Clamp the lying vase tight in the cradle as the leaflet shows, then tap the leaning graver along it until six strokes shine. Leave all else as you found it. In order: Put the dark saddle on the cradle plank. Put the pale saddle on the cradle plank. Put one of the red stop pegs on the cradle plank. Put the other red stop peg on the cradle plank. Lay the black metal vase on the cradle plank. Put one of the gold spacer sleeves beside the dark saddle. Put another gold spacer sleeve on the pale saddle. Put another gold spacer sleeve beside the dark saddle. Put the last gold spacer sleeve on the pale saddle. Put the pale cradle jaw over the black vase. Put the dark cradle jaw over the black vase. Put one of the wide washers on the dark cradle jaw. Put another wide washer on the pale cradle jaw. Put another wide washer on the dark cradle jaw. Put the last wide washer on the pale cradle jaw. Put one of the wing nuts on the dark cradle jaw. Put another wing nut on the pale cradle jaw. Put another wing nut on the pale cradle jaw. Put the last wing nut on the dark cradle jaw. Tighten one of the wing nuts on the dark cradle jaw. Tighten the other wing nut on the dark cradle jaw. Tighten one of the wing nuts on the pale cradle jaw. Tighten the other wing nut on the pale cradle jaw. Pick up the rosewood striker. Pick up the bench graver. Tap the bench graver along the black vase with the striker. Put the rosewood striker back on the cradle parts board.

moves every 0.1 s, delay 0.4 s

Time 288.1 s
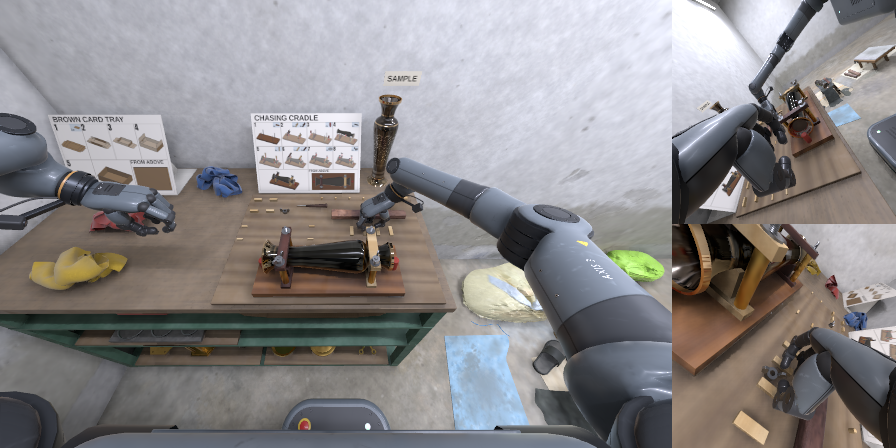C547 R530645378500600500401500490006t517530608i525562610m506544575r487540567e580568305 L402596331524597504404524483008t518471607i525436609m506456575r487460567e376530246 E500547

Rt500503500
Rt500499500i500499499
Rt500502499i500498498m500500499r500500499
Rt501504498i500495497m500500497r500500497
Rt501506497i500494497
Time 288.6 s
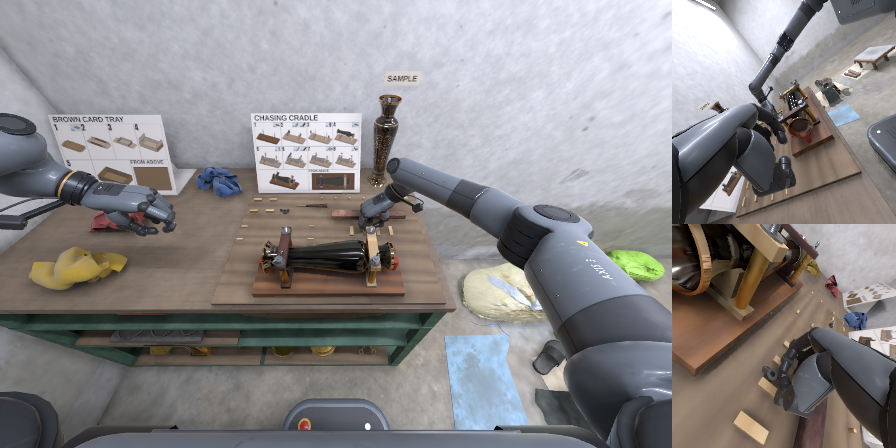C547 R530645378500600500401500490000t517535608i524553610m506544575r487540567e580568305 L402596331524597504404524483008t518471607i525436609m506456575r487460567e376530246 E500547

Rm500500497r500500497
Rt501506497i500494496m500500497r500500497
Rm500500497r500500497
Rm500500497r500500497
R500499500m500500497r500500497
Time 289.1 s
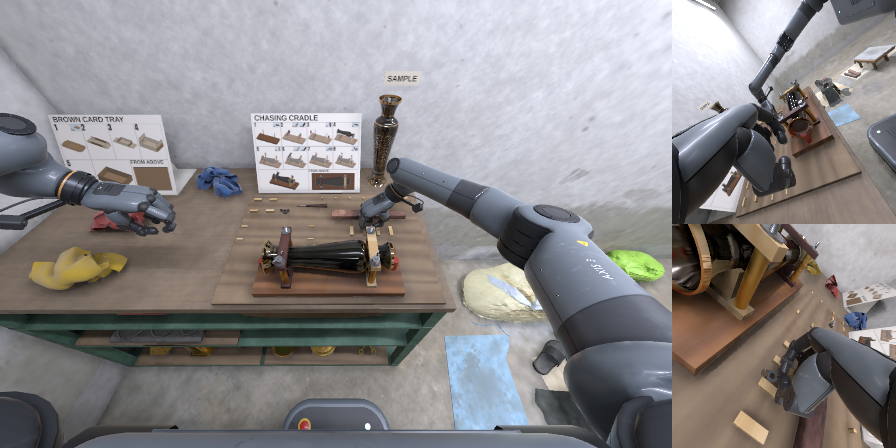C547 R530645378500600500401500490000t517536607i524551609m506544573r487540564e580568305 L402596331524597504404524483008t518471607i525436609m506456575r487460567e376530246 E500547

R500492500
R500485500m500500497r500501498
R500480499e508487500
R501479499m500500497r500501498
R500478500
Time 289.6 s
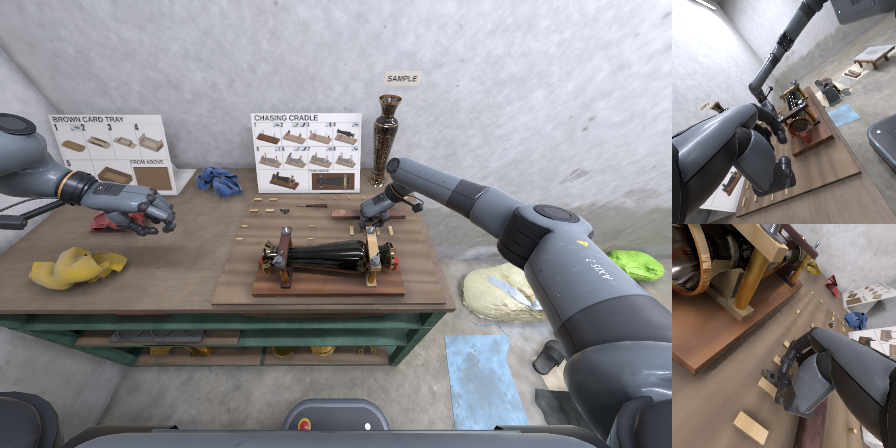C547 R530645378500600500401500490000t517536607i524551609m506544568r487540560e580568305 L402596331524597504404524483008t518471607i525436609m506456575r487460567e376530246 E500547

R500478500
R500478499m500501499r500502499
R500478498
R499478496
R499479495
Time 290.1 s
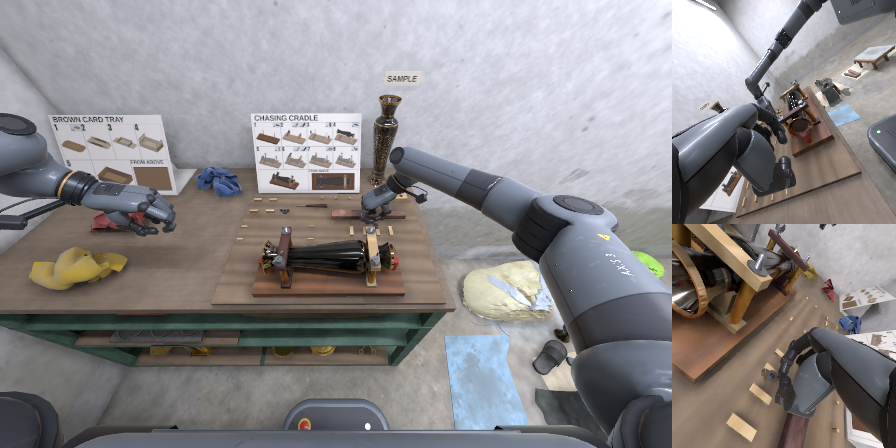C547 R530635378500600500401500490000t517536607i524551609m506544564r487541557e584563305 L402596331524597504404524483008t518471607i525436609m506456575r487460567e376530246 E500547

R499479494499501501500e508488498
R499479493499503501500
R498478490500509500500
R497477487500516500500
R497474482500522500500
